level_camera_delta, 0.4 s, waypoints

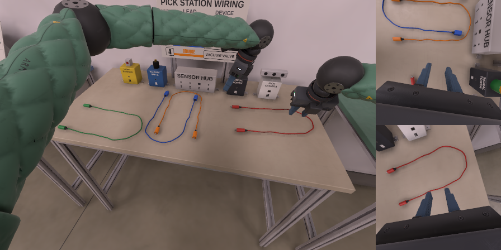R 390 391 479, 11 90 42, 97 0 -25, 32. L 161 369 629, -32 94 12, 37 1 93, 35. Camera 1383, 0 69 73, 100 0 0

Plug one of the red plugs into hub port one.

R500500500500500500500 L581550535503471509497
